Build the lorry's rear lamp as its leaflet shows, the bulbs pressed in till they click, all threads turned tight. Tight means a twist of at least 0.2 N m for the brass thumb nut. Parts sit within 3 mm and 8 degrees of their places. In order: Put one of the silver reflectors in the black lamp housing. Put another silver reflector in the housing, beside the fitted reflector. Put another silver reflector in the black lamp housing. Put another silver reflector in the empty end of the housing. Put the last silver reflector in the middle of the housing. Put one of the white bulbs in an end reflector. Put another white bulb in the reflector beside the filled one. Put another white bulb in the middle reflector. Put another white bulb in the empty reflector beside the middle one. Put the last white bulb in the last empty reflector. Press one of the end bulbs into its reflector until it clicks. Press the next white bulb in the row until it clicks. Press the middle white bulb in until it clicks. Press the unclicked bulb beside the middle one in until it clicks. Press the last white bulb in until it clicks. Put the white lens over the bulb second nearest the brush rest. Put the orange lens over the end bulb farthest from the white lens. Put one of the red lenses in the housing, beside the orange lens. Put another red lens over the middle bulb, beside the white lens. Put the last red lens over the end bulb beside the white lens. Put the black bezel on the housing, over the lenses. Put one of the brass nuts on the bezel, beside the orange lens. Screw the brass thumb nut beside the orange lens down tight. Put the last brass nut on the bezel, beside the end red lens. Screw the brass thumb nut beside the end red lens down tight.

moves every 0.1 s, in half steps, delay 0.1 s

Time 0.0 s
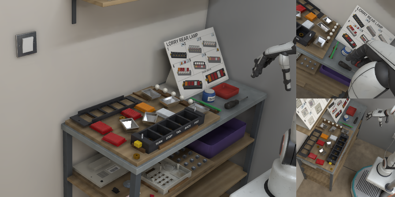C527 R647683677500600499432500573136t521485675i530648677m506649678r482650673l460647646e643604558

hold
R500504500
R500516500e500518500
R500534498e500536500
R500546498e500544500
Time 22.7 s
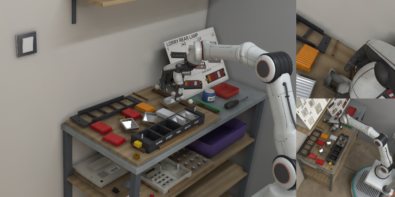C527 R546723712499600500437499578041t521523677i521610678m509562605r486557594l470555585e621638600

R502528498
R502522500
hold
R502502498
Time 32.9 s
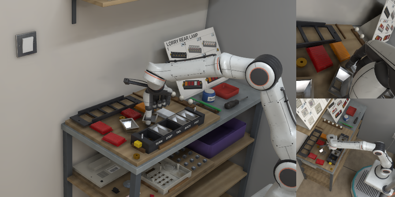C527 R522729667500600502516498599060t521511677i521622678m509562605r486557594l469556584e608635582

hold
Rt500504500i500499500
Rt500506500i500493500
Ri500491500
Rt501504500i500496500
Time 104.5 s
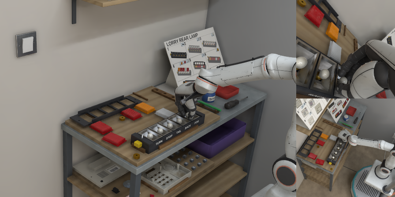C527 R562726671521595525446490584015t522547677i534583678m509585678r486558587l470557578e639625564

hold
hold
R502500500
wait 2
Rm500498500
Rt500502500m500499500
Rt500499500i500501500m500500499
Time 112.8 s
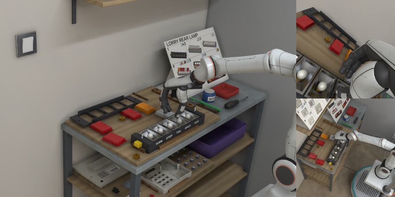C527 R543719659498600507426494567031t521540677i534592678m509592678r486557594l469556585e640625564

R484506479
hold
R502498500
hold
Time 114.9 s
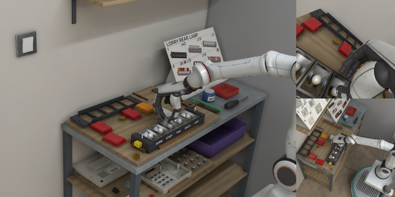C527 R538723653498600506426495567029t521541676i534592678m509592678r486557594l469556585e639625565

R473468469
R457492450502500502500
R457512450502500502500
R468508463
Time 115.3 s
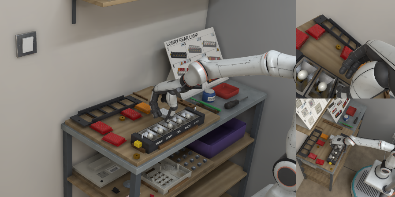C527 R532719647498600506426494567030t522540677i534592678m509592678r486557594l469556585e639625564

R484504479
hold
hold
hold
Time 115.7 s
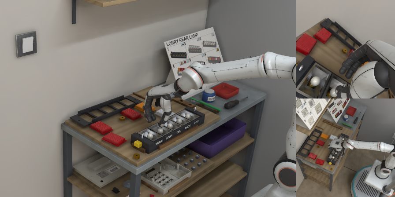C527 R527721642497600507426493567030t522540677i534592678m509592678r486557594l469556585e639625564

hold
hold
R502498502
hold
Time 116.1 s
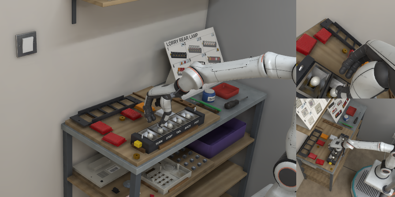C527 R528720642497600507426493567030t522540677i534592678m509592678r486557594l469556585e639625564

hold
hold
R500502500
R500506500502500500500
R500510500
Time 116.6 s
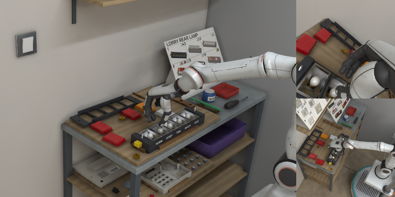C527 R527721642497600507426493567030t522540677i534592678m509592678r486557594l469556585e638625564

R502512500
R502514500
R504518500
R504526500
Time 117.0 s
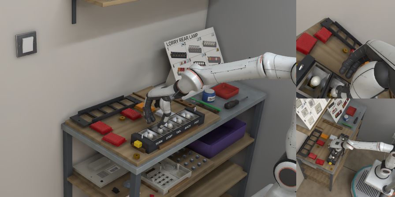C527 R527722642497600508426493567029t521541677i534592678m509592678r486557594l469556585e638625564

R504530502t500499500
R504530502
hold
Rt501498501
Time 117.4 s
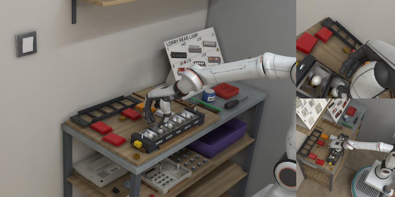C527 R527723642497600507426493567028t520542676i534592678m509592678r486557594l469556585e637625565

Rt502497502
R502522502
R500494498
R493468489
R475468470502500502500
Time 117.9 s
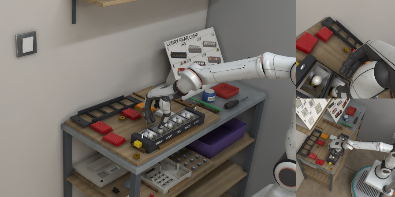C527 R527722641498600507426494567031t522540677i534592678m509592678r486557594l469556585e637625565

R459492452t500501499
R459512452
R468510463
R484504479t499500500
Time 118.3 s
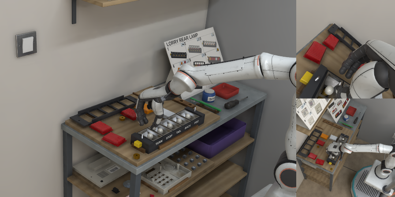C527 R519720633498600508426493567030t522541677i534592678m509592678r486557594l469556585e636625564

hold
hold
hold
R502502500498500502500
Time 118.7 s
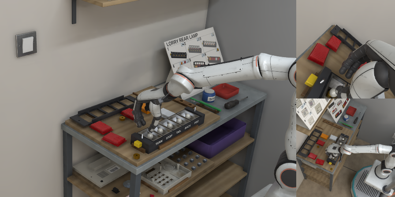C527 R517720631498600508426493567030t521540677i534592678m509592678r486557594l469556585e635625564

R502504500
R502508500
R502510500
R502514500
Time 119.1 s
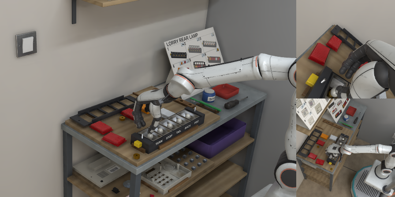C527 R517722631497600507426493567030t521540677i534592678m509592678r486557594l469556585e635625565

R502516500
R502522502
R504528502
R504528502t501499501
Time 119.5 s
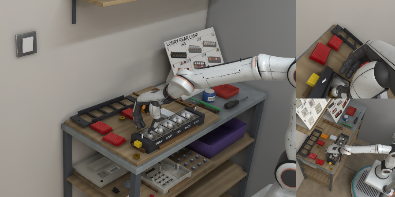C527 R517723631497600507426493567029t521541676i534592678m509592678r486557594l469556585e634625565

hold
Rt502498501
hold
R504520504t503494501i500503500m500503499
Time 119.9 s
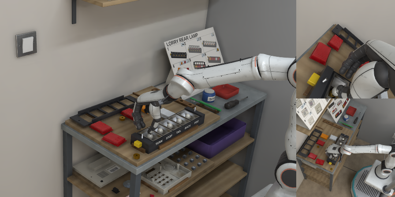C527 R517723630497600506426494567028t520543676i534592678m509592678r486557594l469556585e634625565

R505490506500504502500t503487501i500509500m500509499
R507460511500508502500t503481501i500512500m500512500
R513456527502518502500t500489500
R520480540500530500500t499498500
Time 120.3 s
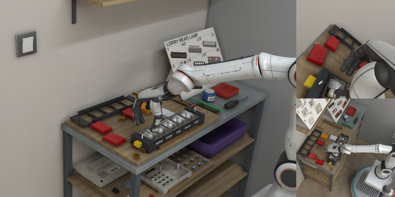C527 R518718632497600506429494570054t523527677i534603678m509602678r486557594l469556585e635625565

R519502546498536500500
R519506546500538500500t499502500
R521506546500538500500
R521506548500538500500
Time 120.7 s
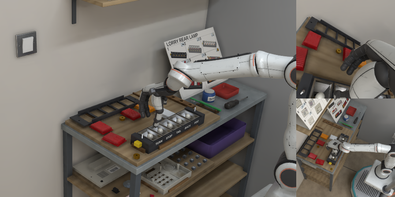C527 R522718642498600505451495587055t522528677i534605678m509604678r486557594l469556585e633626566

R521506548500538498500
R521508548500538498500
R521508548500536498500
R521506548500536498500
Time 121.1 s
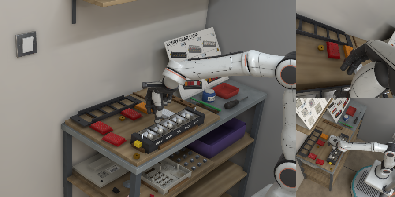C527 R526719653499600504478496597055t522528677i534605678m509604678r486557594l469556585e627627570

R521506546500538500500
R521508546500538500500
R521508548500538498500
R521506548500536498500
